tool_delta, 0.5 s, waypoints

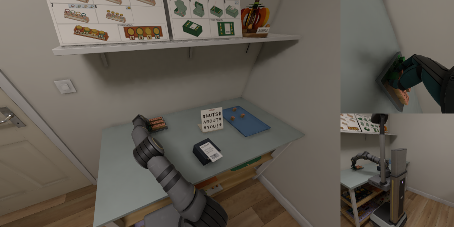R -156 641 643, 39 91 14, -34 0 94, 10, tips 12 24 104, 13 55 106, 6 38 53. Base. Camera 676, 0 62 79, 100 0 0

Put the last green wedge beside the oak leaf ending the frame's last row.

R500502499494500503490t501509497i501490497m500500501 B500500500
